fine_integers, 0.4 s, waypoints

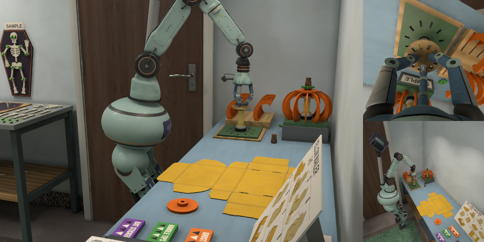R 413 58 934, -3 -2 -100, 31 95 -3, 22, tips 0 -19 147, 17 9 147, -16 9 146. Base. Camera 447 -1857 1307, -16 96 -24, 99 17 -1
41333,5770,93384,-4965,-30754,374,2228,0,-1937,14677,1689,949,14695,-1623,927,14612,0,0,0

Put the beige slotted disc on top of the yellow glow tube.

41372,5773,92152,-4969,-30772,362,823,0,-1780,14622,1483,793,14588,-1474,865,14559,30,43,0
